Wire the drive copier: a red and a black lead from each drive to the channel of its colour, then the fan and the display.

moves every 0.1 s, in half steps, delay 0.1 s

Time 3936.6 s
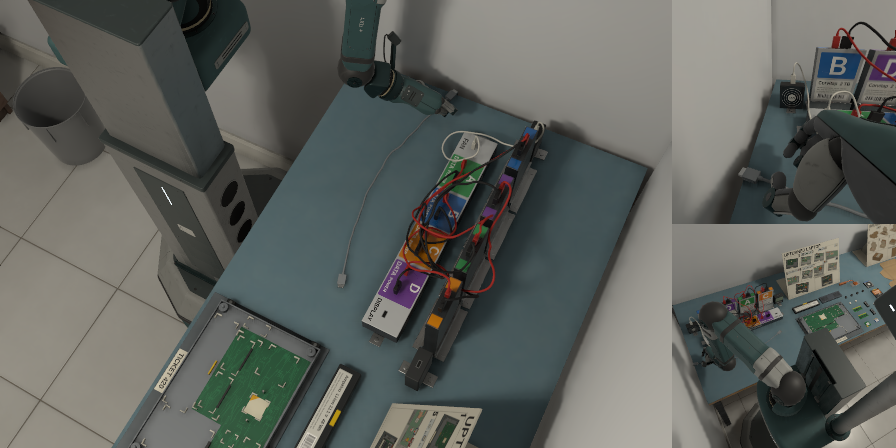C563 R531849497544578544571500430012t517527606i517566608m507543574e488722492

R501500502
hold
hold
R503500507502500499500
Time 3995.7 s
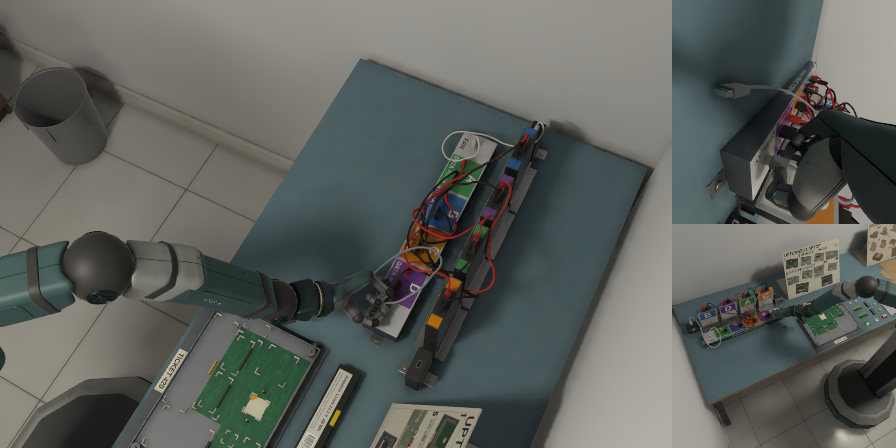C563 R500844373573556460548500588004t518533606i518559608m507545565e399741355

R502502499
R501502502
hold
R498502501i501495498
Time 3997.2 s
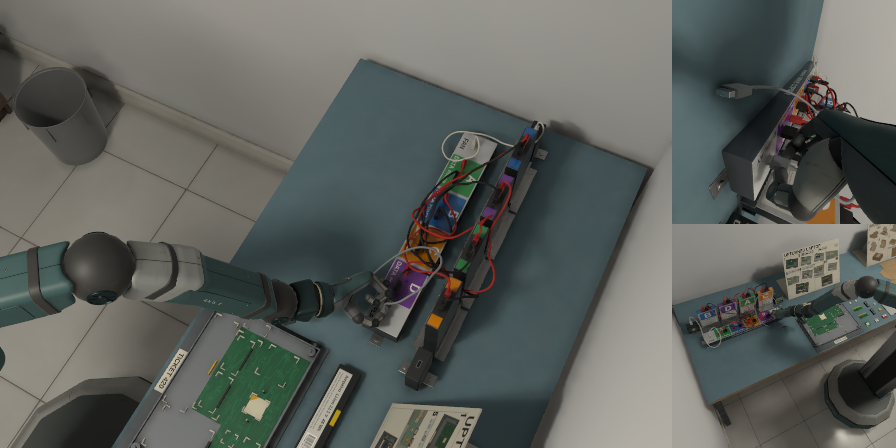C563 R499844373573556460548500588003t517533606i518559608m507545563e399741355

R502504499502500499500t501510495i502489494
hold
R500504503502500499500
R498504501
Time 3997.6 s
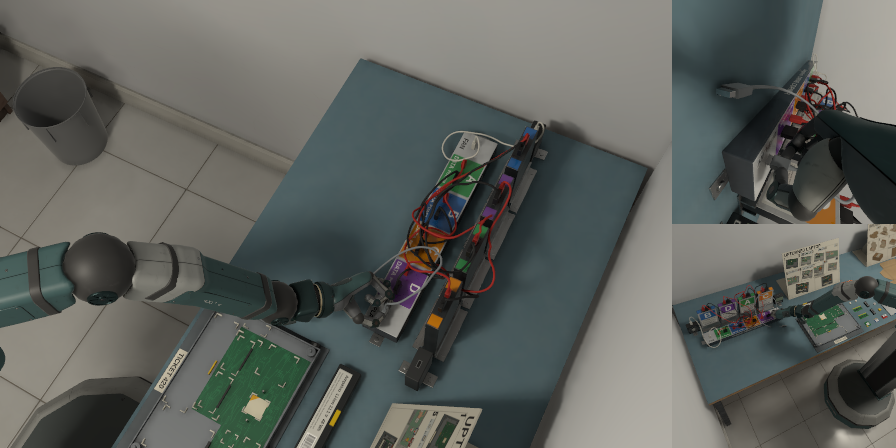C563 R500845373573556461548499588003t517533606i518559608m507545563e399741355

R497504500502500499500
R498504497
R499504496
hold
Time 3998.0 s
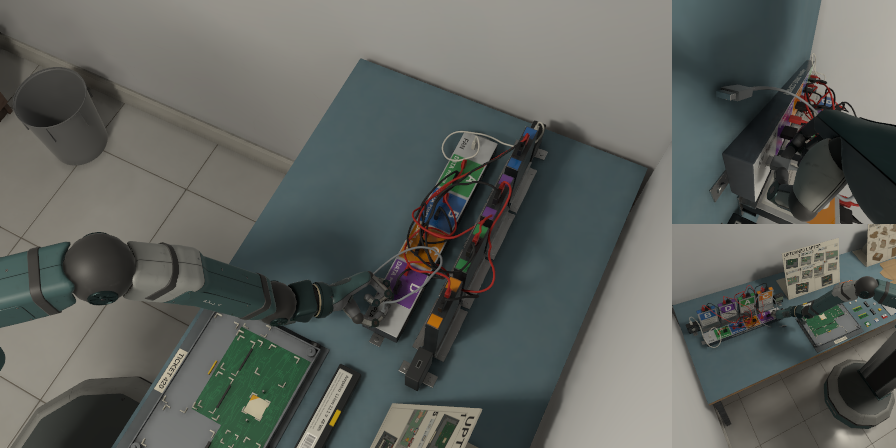C563 R499845373573556461549498587003t517533606i518559608m507545563e399741355

R500506500502500499500
hold
hold
R502506499t503511495i503488494
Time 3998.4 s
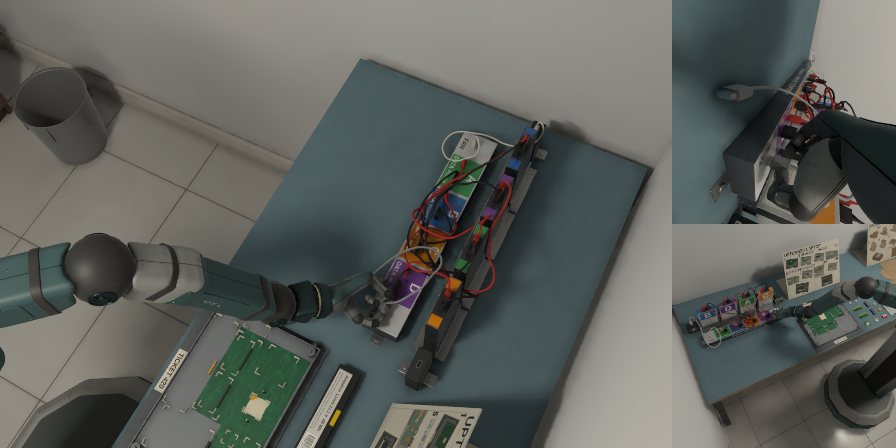C563 R499845373573556461549497587003t516534606i518559608m507545563e399742355

R503506498501502502500t503513494i503487493
R502506499503502500500
R497508500i500486492
hold
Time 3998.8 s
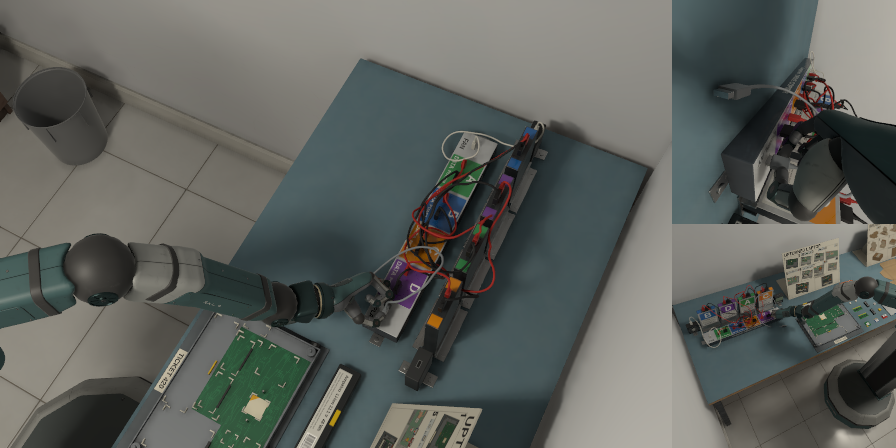C563 R500845373573556461549495587003t517534606i522559609m507545563e399742355

R496510498502500499500
R498508497
R499508496
R499510496500500500500
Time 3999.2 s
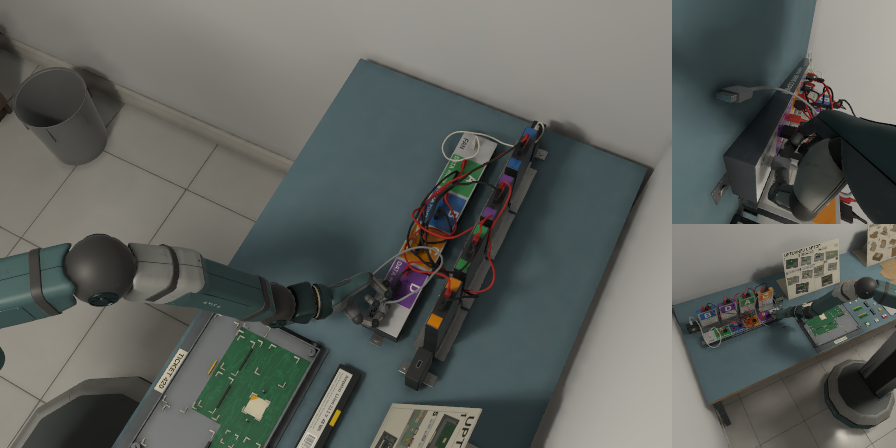C563 R499845373573556462550494587003t516534606i520560609m507545563e399742355

R500510497
hold
R499510498500500500500
Rt505512494
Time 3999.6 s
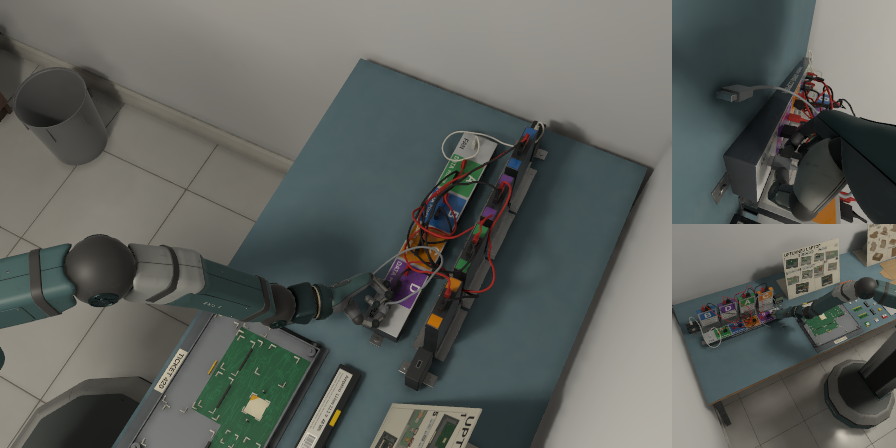C563 R500845373574556462550494587003t516534606i520560609m507545563e399743355

hold
hold
hold
hold
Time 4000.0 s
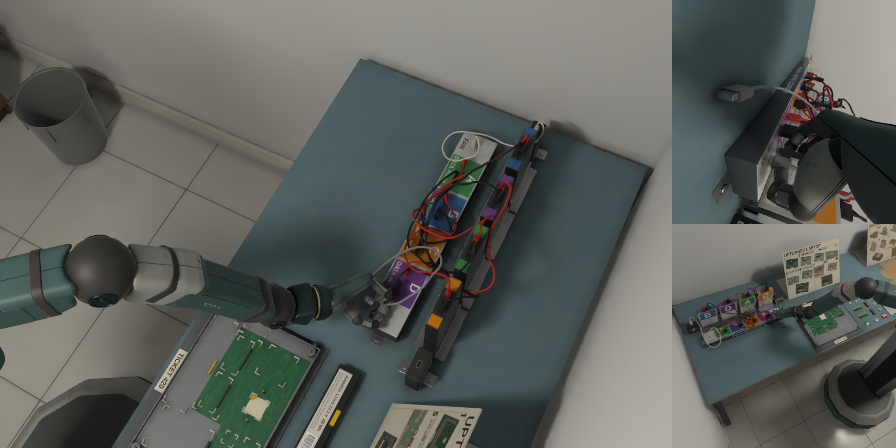C563 R499845373574556462550494586003t517534606i520560608m507545563e399743355

hold
R502508499
R503506498
hold
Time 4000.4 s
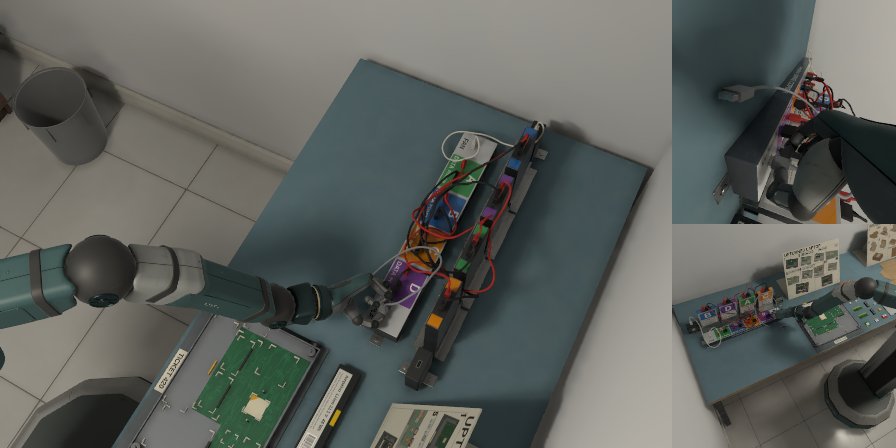C563 R500845373574556462550494586003t517534606i520559608m507545563e399743355

R502506499498500501500
R500506500
hold
R499506498
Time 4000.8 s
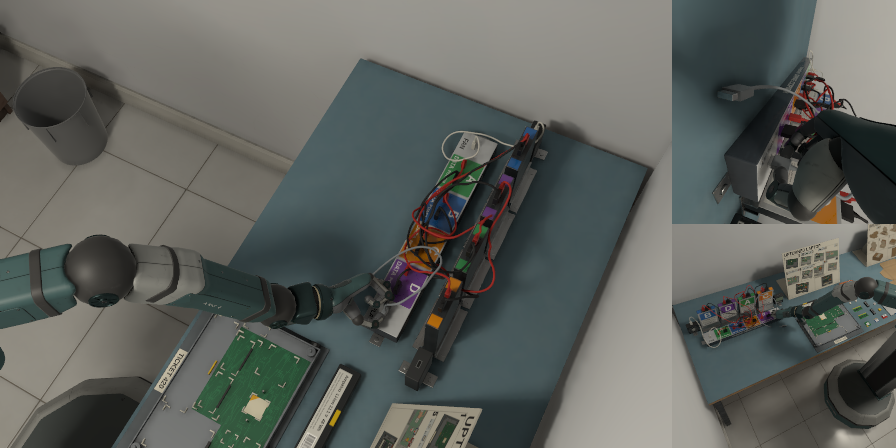C563 R500845373573556461550494587003t518534606i520559608m507545563e399743355

R500504497498500501500
hold
R502504499
hold
